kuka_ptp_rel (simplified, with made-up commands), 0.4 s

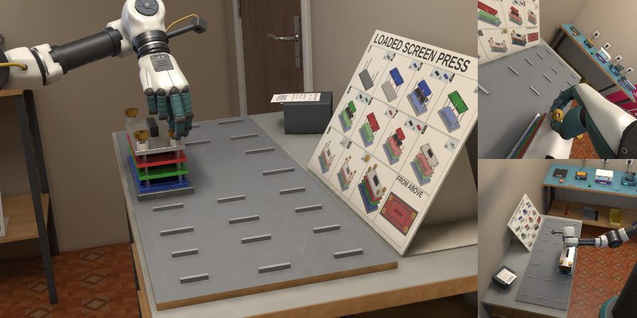R joints 46 14 53 -28 -105 95, 529 -467 993, 1 0 -100, -36 -93 0, 17, tips 12 31 123, 24 58 124, 7 67 125, -10 43 56, -22 41 51. Torso joints 442. Base. Camera -192 -1424 1327, 64 70 -32, 73 -68 -7

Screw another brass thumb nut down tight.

PTP_REL {A1 -0.03, A2 -0.07, A3 0.12, A4 -0.09, A5 -0.10, A6 0.00}
GRIP(1.4)
SET_thumb({thumb_x -6.7, thumb_y -17.5, thumb_z 7.2})
SET_index({index_x 2.0, index_y 4.5, index_z 1.9})
SET_middle({middle_x 1.4, middle_y 11.6, middle_z 5.0})
